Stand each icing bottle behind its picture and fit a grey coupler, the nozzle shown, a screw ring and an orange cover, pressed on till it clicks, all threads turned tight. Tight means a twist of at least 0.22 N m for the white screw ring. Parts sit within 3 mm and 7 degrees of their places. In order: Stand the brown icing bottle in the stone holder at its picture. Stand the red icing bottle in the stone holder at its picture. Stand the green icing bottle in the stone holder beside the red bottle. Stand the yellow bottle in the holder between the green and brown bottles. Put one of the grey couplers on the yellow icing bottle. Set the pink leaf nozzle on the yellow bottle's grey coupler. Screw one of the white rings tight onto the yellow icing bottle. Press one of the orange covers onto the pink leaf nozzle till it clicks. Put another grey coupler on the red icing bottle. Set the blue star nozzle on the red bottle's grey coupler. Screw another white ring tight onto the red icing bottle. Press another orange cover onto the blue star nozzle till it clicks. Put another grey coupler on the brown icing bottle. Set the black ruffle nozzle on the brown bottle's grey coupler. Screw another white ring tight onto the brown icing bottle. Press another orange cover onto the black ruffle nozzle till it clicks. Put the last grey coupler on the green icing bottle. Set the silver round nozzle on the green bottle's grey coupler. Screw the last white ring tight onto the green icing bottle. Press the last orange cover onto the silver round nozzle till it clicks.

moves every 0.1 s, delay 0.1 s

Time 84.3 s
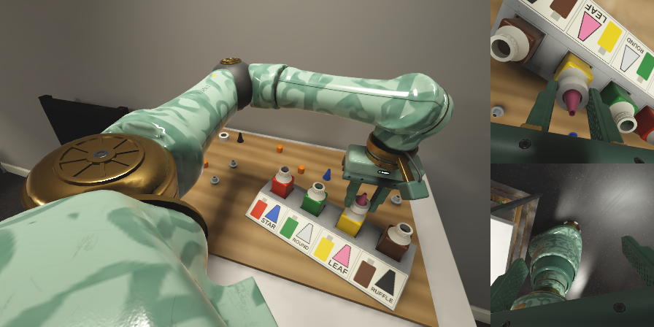C541 R600558189500600501524501403110e579518121 L557593321500600500412500547034e493546356 E563542

L499500500500555501500
L499500500500556501500
L499500500500555501500
L499500500500555501500
L499500500500555501500
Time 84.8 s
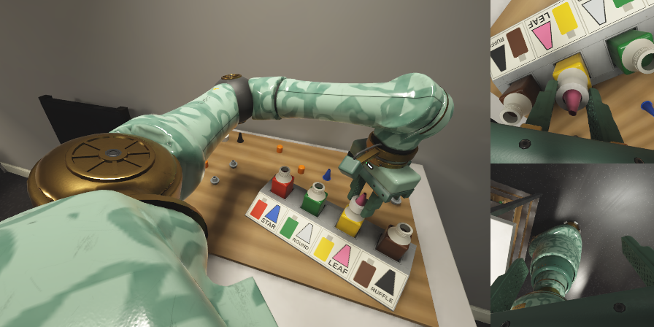C541 R600558189500600501524501403110e579518121 L556593321500600499495501600034e494553355 E563542

L499500501500555500500e502516496
L499500501500555500500
L499500500501555500500
L500500500501552500500
L500499500500532501500
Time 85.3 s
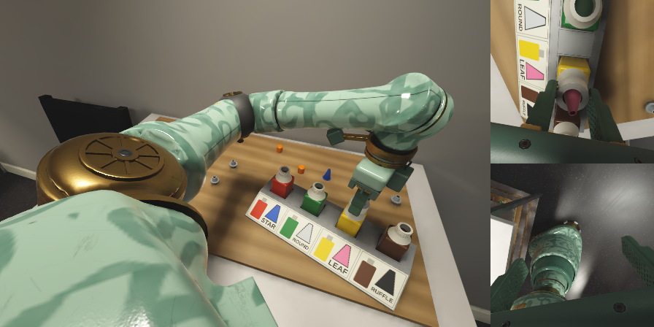C541 R600558189500600501524501403110e579518121 L556593321500600500582500557034e495561353 E563542

L500499500500511500500
hold
L499499500501500500500
hold
hold
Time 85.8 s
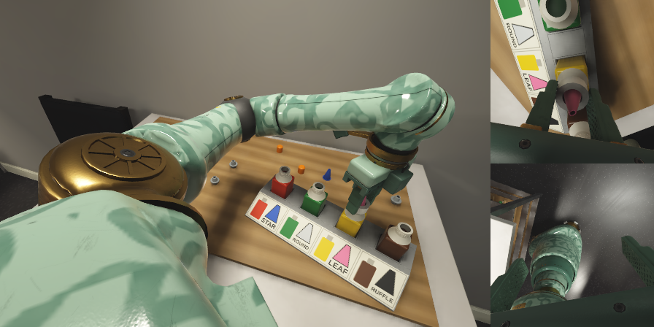C541 R600558189500600501524501403110e579517121 L556593321500600500587500549034e495561353 E563542

L500499500500500500510
hold
hold
L499500500
hold
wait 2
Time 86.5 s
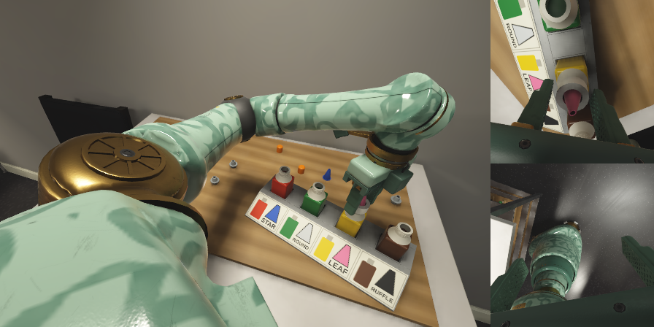C541 R600558189500600501524501403110e579518121 L556593321500600500587500548044e495561353 E563542

L500500500500478500500e499497501
L500500500500457500500
L499499500501449499500
L499499500501448499500
L499499500500447499500
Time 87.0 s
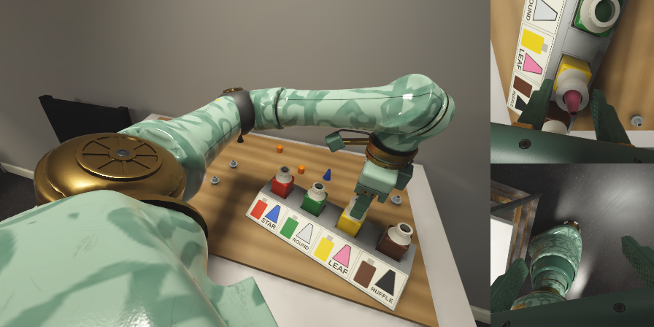C541 R600558189500600501524501403110e579518121 L556593321500600500535500594044e494556354 E563542

L500499500500448500500
L500499500500448500500e500490502
L500499500500448499500
L499500499500448499500
L499500499500448500500
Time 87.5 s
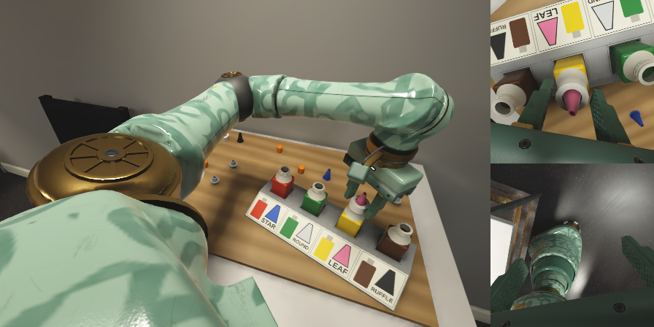C541 R600558189500600501524501403110e579518121 L556593321500600500442500581044e493549356 E563542

L499499500500448500500
L500499500500448500500
L500499500500448499500
L500499500501448499500
L499500500500448500500
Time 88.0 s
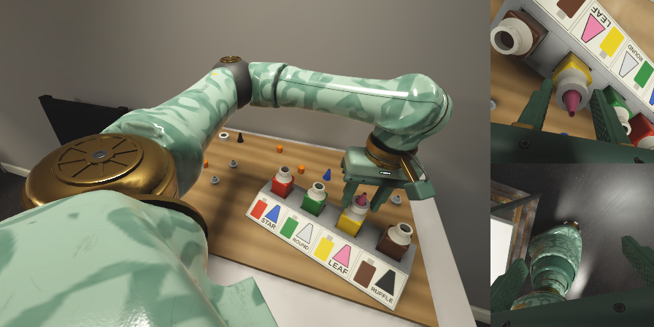C541 R600558189500600501524501403110e579518121 L556593322500600500400500498044e493543356 E563542

L499500499500448500500
L499499500500448500500
L500499500500447500500
L500500500500448500500
L500500499500448500500
